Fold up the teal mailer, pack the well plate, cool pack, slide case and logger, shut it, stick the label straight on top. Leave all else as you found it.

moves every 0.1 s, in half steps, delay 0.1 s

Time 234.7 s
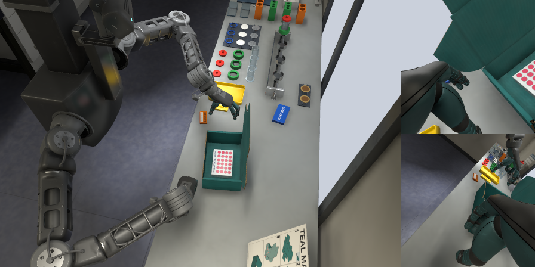C554 R481761371500600500519500598042t515519624i521575626m504576625r487576622e405707300 L520762471500600500402500519095t515508624i524399625m506398625r490460566e465713562

L598512568500512500500
L608512553500510500500
L613512538500510500500
L618514529501510498500e542508466
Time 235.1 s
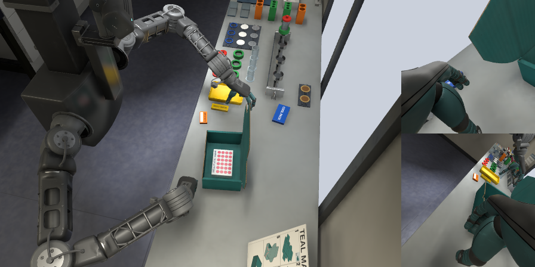C554 R481761371500600500519500598042t515519624i521575626m504576625r487576622e405707300 L543765487499600500404499528095t515508624i524399625m506398625r490460566e463710564

L620514521501510498500
L620512517501510498500
L620514512500510500500
L616514510501508498500
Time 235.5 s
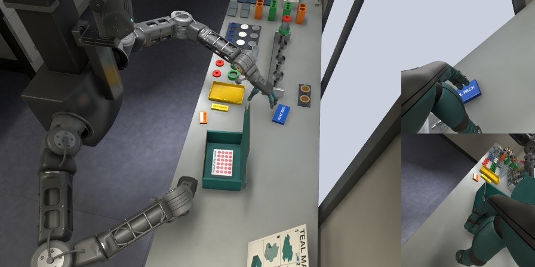C554 R481761371500600500519500598042t515519624i521575626m504576625r487576622e405708300 L569767491499600500407500535095t515508624i524399625m506398625r490460566e475713551

L609512511501508498500
L594510510501506498500
L554506505501504498500
L516502499
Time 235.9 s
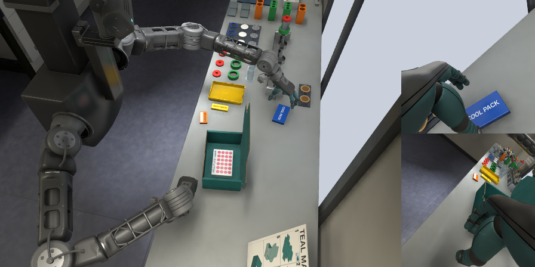C554 R481761371500600500519500598042t515519624i521575626m504576625r487576622e405708300 L589770493499600499408500540095t515508624i524399625m506398625r490460566e484715538

hold
L498502499
L499508497t500495500i500505500m500505500
L496536495
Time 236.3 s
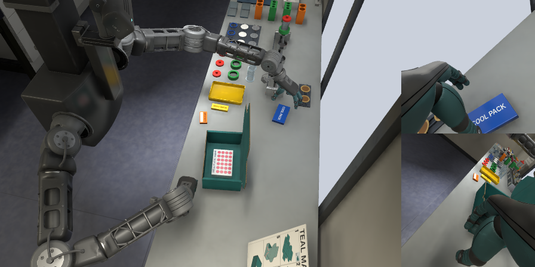C554 R481761371500600500519500598042t515519624i521575626m504576625r487576622e405708300 L591770493500600500409500541095t515508624i524399625m506398625r490460566e485715536

L491564495
L490568497500502500500t500495501i500502500m500502500
L495556497t501500500i500500499e498514490
L499544497t500501500i500499500
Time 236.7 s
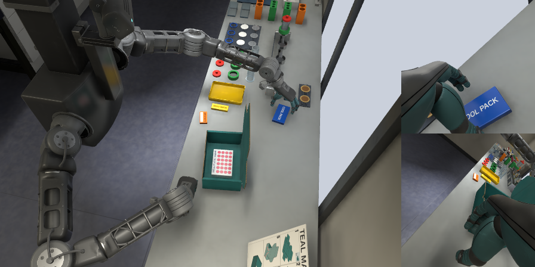C554 R481761371500600500519500598042t515519624i521575626m504576625r487576622e405708300 L589781493500600500409500541084t515502625i524404625m506403625r490460566e484719534

L500534500t500502499i500499500
L500522500
hold
hold
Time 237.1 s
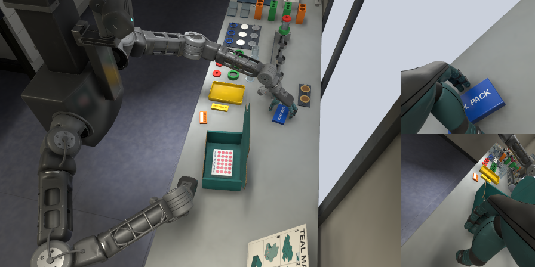C554 R481761371500600500519500598042t515519624i521575626m504576625r487576622e405707300 L589788493500600500409500541084t515503624i524403625m506404625r490460566e484721532

L500498500
hold
Lt500493500i500505500m500505500
hold
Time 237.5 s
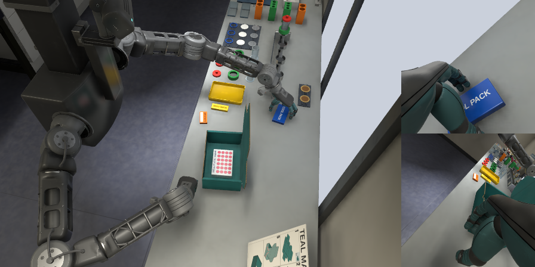C554 R481761371500600500519500598042t515519624i521575626m504576625r487576622e405707300 L589788492500600500409500541084t515503624i524403625m506404625r490460566e484721532

Lt500494500i500505500m500505500
Lt500494500i500505500m500505500
Lt500494500i500505500m500505500
Lt500494500i500505500m500505500
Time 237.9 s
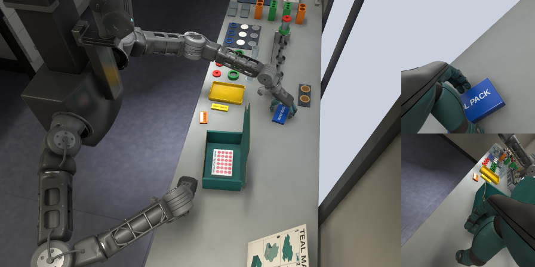C554 R481761371500600500519500598042t515519624i521575626m504576625r487576622e405707300 L589788492500600500409500541069t515494624i524411625m506411625r490460566e484721532

Lt500495500i500505500m500505500
Lt500495500i500505500m500505500
Lt500496500i500505500m500505500
Lt500496500i500505500m500505500
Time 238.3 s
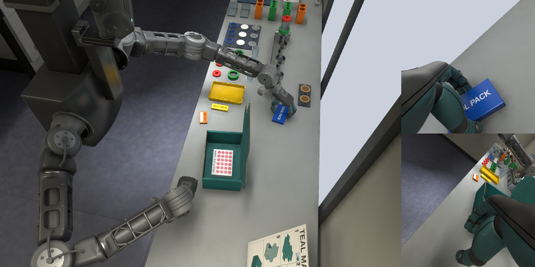C554 R481761371500600500519500598042t515519624i521575626m504576625r487576622e405707300 L589788492500600500409500541058t515489624i524416625m506416626r490460566e484721532

Lt500499500i500501500m500501500
Lt500490500i500504500m500504499r500500499
Lt501481498i499507499m500507498r500500497
Lt501477496i499510499m500510497
L500492500m500510498r500500497
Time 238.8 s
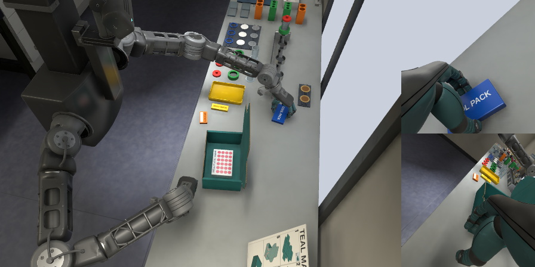C554 R481761371500600500519500598042t515519624i521575626m504576625r487576622e405707300 L589788492500600500409500541053t515486624i523418625m506418625r490459564e484721532

L500460500t501478496i499512499m500512498r500500497
L500426500
L496412500500498500500r500500497
L480422499
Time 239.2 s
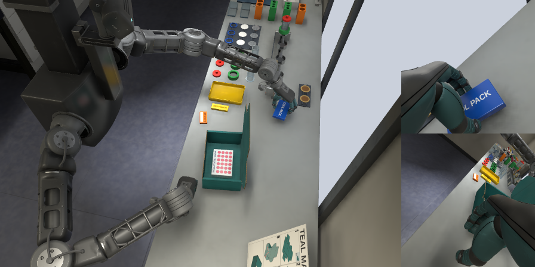C554 R481761371500600500519500598042t515519624i521575626m504576625r487576622e405707300 L589775492500600500409500541053t515486624i523418625m506418625r490459560e484717536

L445450494500494500500t502478496r500499497
L409474489499490502500
L389486488499488502500e445482580
L386488486499486502500r500499498
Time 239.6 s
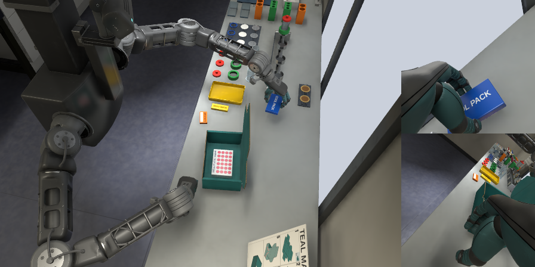C554 R481761371500600500519500598042t515519624i521575626m504576625r487576622e405707300 L575768491500600500407500536053t515486624i523418625m506419625r490459558e478714547

L385486483499486502500
L384486481499488502500
L387486475499488502500
L389486470499488502500
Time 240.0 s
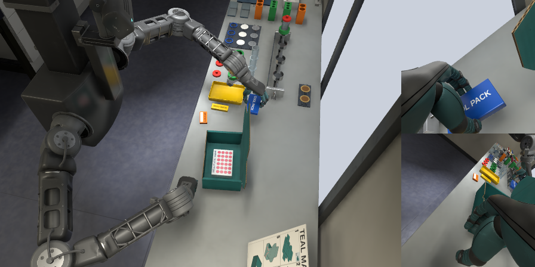C554 R481761371500600500519500598042t515519624i521575626m504576625r487576622e405707300 L548765487500600500403500526053t515486624i523418625m506419625r490458556e464710563

L394484461499488502500
L398484450499488502500
L409486433499488502500e515506488
L422488419500490500500
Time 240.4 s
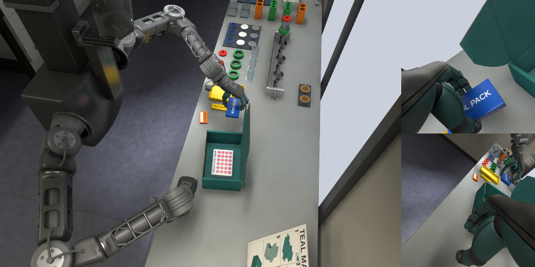C554 R481761371500600500519500598042t515519624i521575626m504576625r487576622e405707300 L526761477500600500401500516053t515486624i523418625m506419625r490458556e462710564

L441490404500492500500
L455494396499494502500
L469496390499494502500
L482498387502494501500e570534394
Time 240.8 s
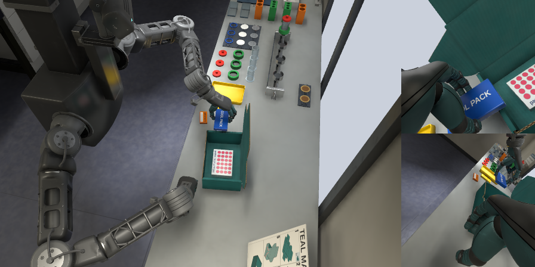C554 R481761371500600500519500598042t515519624i521575626m504576625r487576622e405707300 L516760458500600499401500512053t515486624i523418625m506419625r490458556e471716554

L492502385
L501504386500498500500
L505504386
L508504396498498499500e531510397
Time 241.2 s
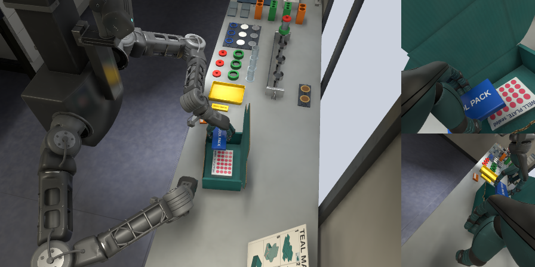C554 R481761371500600500519500598042t515519624i521575626m504576625r487576622e405707300 L514761434500600500400500509053t515486624i523418625m506419625r490458556e484723530

L505502437
L504500479
L501502503500500500500
hold
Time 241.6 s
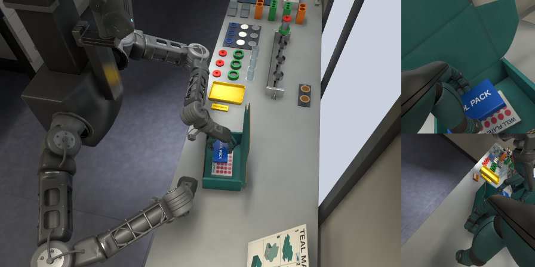C554 R481761371500600500519500598042t515519624i521575626m504576625r487576622e405707300 L515761422500600500400500508053t515486624i523418625m506419625r490458556e488725516

L502504501
L512524499
L521546499
L515560501
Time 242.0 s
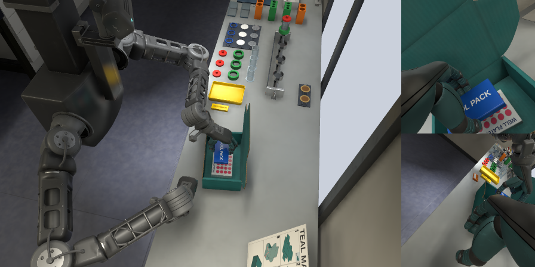C554 R481761371500600500519500598042t515519624i521575626m504576625r487576622e405707300 L517765423500600500400500508053t515486624i523418625m506419625r490458556e488725516

L507564499
L500558500
L500546500e494512499
L500534500e496506498
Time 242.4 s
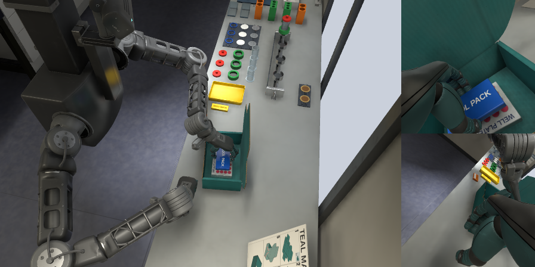C554 R481761371500600500519500598042t515519624i521575626m504576625r487576622e405707300 L518778422500600500400500508053t515486624i523418625m506419625r490458556e485730516

L502526501
L500514500
hold
Lt500478496i500511499r499499500
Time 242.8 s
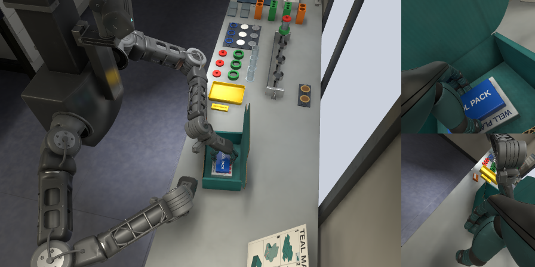C554 R481761371500600500519500598042t515519624i521575626m504576625r487576622e405707300 L518782423500600500400500508053t515486624i523418625m506419625r490458556e484732516

hold
Lt500484498i500508500m500508499
Lt501495500i499502500m500502500r501501500
Lt501501500i499499500m500499500
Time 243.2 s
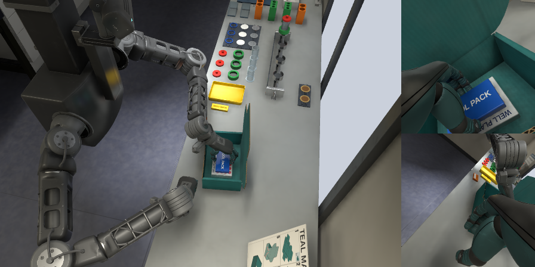C554 R481761371500600500519500598042t515519624i521575626m504576625r487576622e405707300 L518782423500600500400500508053t515486624i524418626m506418626r489457556e484732516

Lt501503500i499497500m500497500
Lt500506500i500495500m500495500
Lt500519499i500482499m500483499r500501505
Lt500523499i500479499m500478500r500502507
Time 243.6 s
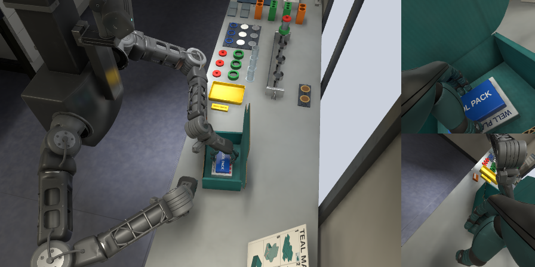C554 R481761371500600500519500598042t515519624i521575626m504576625r487576622e405707300 L518782423500600500400500508062t515491624i523414626m506414626r490458556e484732516

Lr500501508
Li500494499
Lr500500503
hold
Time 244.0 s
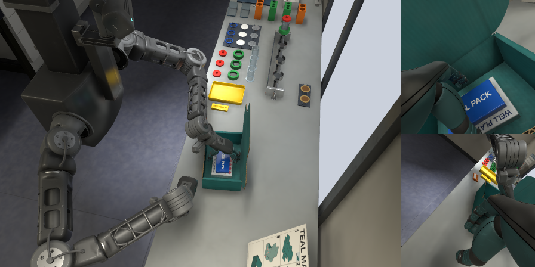C554 R481761371500600500519500598042t515519624i521575626m504576625r487576622e405707300 L518782423500600500400500508096t515512623i523395624m506393626r490459565e484732516

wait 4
Lr500500501
hold
L500498500
L500484500
L500446500
L499412502
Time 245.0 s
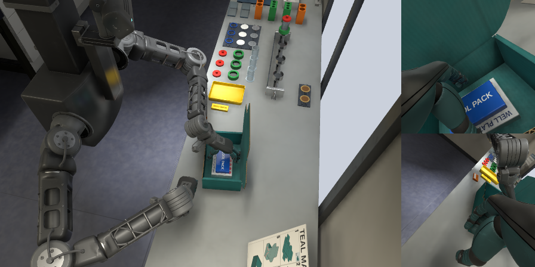C554 R481761371500600500519500598042t515519624i521575626m504576625r487576622e405707300 L518780423500600500400500508096t515513623i523394624m506393626r491460566e484731516

L489406512e516464508
L482422531e509466527
L484454570500502500500e489476569
L493484605502506501500e470480606
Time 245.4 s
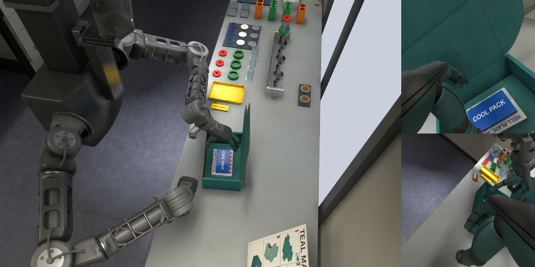C554 R481761370500600500519500598042t515519624i521575626m504576625r487576622e405707300 L516761430500600499400501509096t515513623i523394624m506393626r491460566e486724524

L498500623502508501500e452480624
L499504623500506500500e440472624
L498508621499506502500
L501510620501508503500
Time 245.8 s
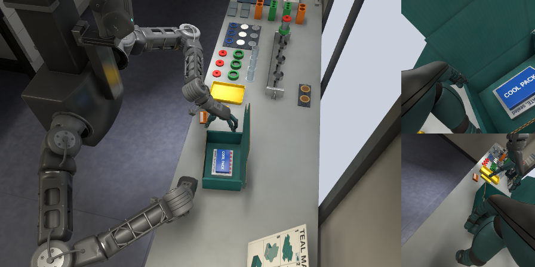C554 R481761371500600500519500598042t515519624i521575626m504576625r487576622e405707300 L516761456500600499401500514096t515513623i523394624m506393626r491460566e474718550

L500516622502508501500
L501518620500506500500
L499522619500506500500
L501524620500508500500
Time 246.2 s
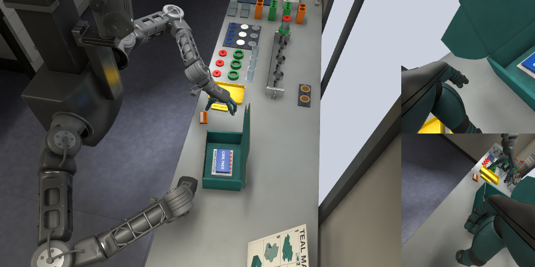C554 R481761371500600500519500598042t515519624i521575626m504576625r487576622e405707300 L516765482500600500402500519096t515513623i523394624m506393626r491460566e454707570

L502526618500508500500
L503524607500506500500
L501516564
L501506521
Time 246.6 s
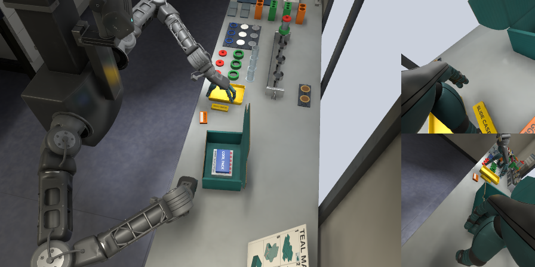C554 R481761371500600500519500598042t515519624i521575626m504576625r487576622e405707300 L517770503500600500403500523096t515513623i523394624m506393626r491460566e440697578

hold
hold
L500534500
L499564497500498500500
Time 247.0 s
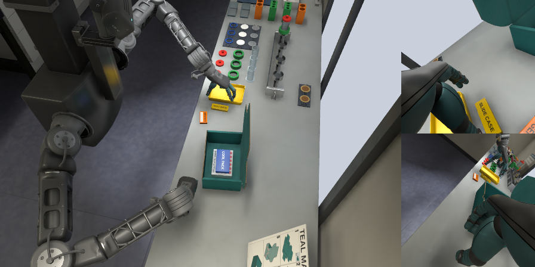C554 R481761371500600500519500598042t515519624i521575626m504576625r487576622e405707300 L517770503501600500403501524096t515513623i523394624m506393626r491460566e438696579

L498570495
L500556496
L500546500
L500536500
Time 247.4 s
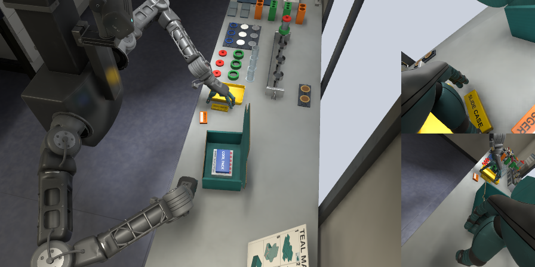C554 R481761371500600500519500598042t515519624i521575626m504576625r487576622e405707300 L517784502500600500403500523096t515513623i523394624m506393626r491460566e442701577

L500522500
hold
hold
hold
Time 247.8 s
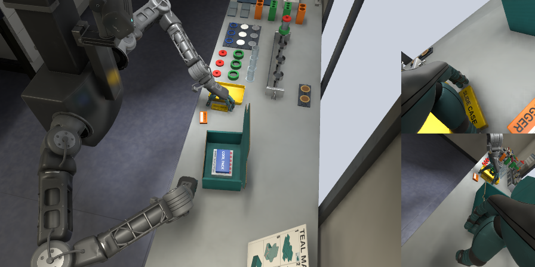C554 R481761371500600500519500598042t515519624i521575626m504576625r487576622e405707300 L517788502500600500403500523096t515513623i523394624m506393626r491460566e443703576

Lt500490501i500505501m500505499
hold
Lt500491501i500506501m500504500
Lt499493500i500505500m500506500
Lt500493500i500505500
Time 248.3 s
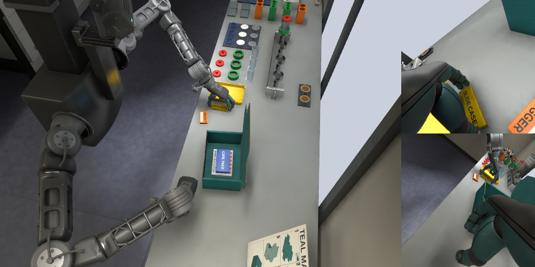C554 R481761371500600500519500598042t515519624i521575626m504576625r487576622e405707300 L517788502500600500403500523088t515502624i523401626m506398625r491460566e443703576

Lt500494500i500504500m500505500
Lt500499500i500499500m500505500
Lt500496500i500501500m500501500
Lt500487501i500505501m500504501r500500499
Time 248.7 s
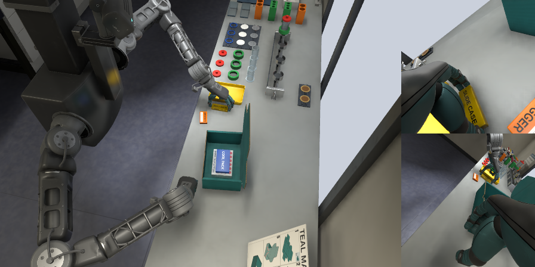C554 R481761371500600500519500598042t515519624i521575626m504576625r487576622e405707300 L517788502500600500403500523081t515499624i523403625m506404625r491460566e443703576

Lt500478500i500510501m500508500r500500497
Lt501474499i500512501m500512500
Li499513501r500500497
L500480500r500500497
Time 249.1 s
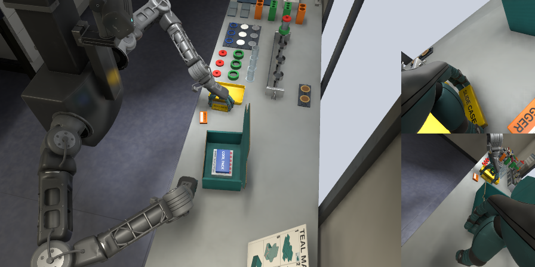C554 R481761371500600500519500598042t515519624i521575626m504576625r487576622e405707300 L517788502500600500403500523078t515496624i524404625m507403625r491460563e443703576

L499446502
L501422498r500500497
L501416494
L502430470500498500500r499500497
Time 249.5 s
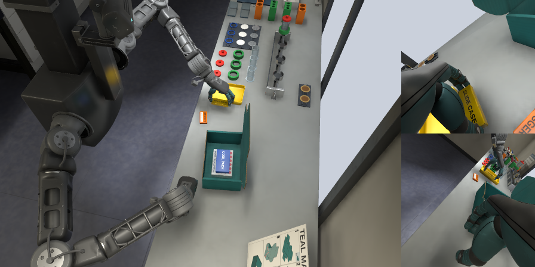C554 R481761371500600500519500598042t515519624i521575626m504576625r487576622e405707300 L517776502500600500403500523078t515496625i523404625m507403625r491460560e441699577

L503450434500494500500e541520485
L502464404500494500500r500499498
L501470393500494500500
L500478390500494500500
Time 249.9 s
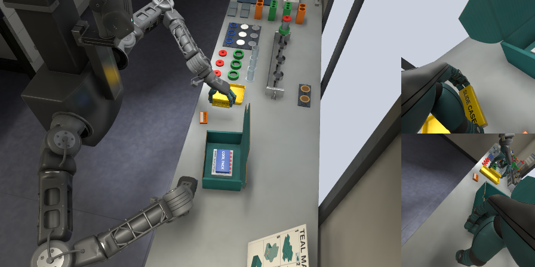C554 R481761371500600500519500598042t515519624i521575626m504576625r487576622e405707300 L517765487500600500402500519078t515496625i523404625m506403625r490459557e448702574

L500480390500492500500t502476498r500499499
L501482388500492500500e592548413
L502484386500494500500e588540404
L502488386500494500500r499499499e578540396
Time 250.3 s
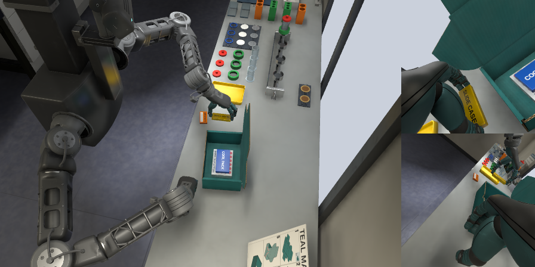C554 R481761371500600500519500598042t515519624i521575626m504576625r487576622e405707300 L516761463500600500401500514078t515496624i523404625m506403625r490458556e467714559

L500494387500494500500e568536389
L498500386500494500500e559528386
L500504387501494498500e550522386
L500504412499496497500
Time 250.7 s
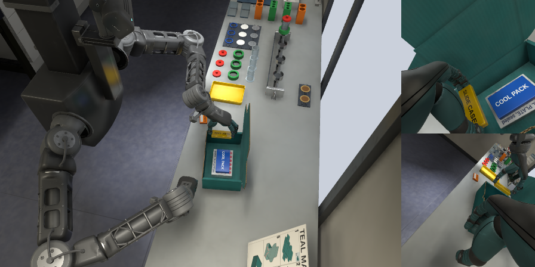C554 R481761371500600500519500598042t515519624i521575626m504576625r487576622e405707300 L516760439500600500400500509078t515496624i523404625m506403625r489457556e482722535

L498504456
hold
hold
hold
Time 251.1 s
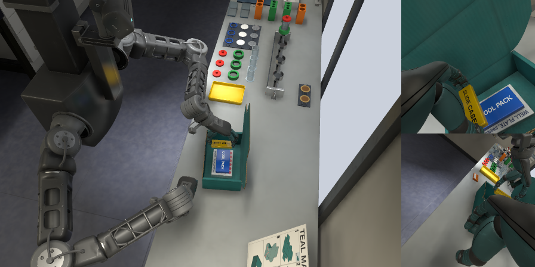C554 R481761371500600500519500598042t515519624i521575626m504576625r487576622e405707300 L516761430501600500400501508078t515496624i523404625m506403625r489457556e486724523

hold
L512528499
L521556499
L516566499
